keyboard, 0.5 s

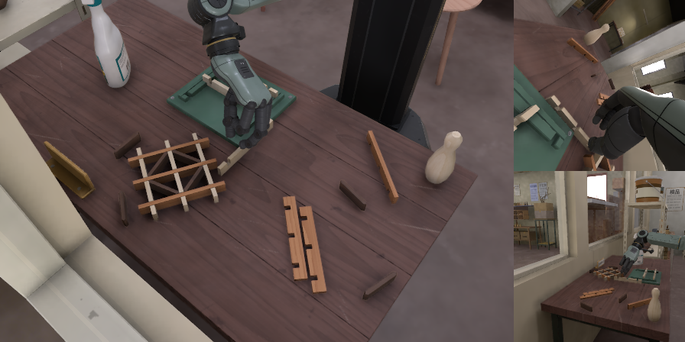R -49 709 616, -24 89 -38, 77 -6 -63, 25, tips 20 33 149, 31 78 150, 8 77 150, -13 48 80. Base. Camera 777, -2 80 59, 100 2 0

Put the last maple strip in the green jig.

> a2 f8 s3 x4 thumb 0 1 0 index 0 -1 0 middle 0 -1 0
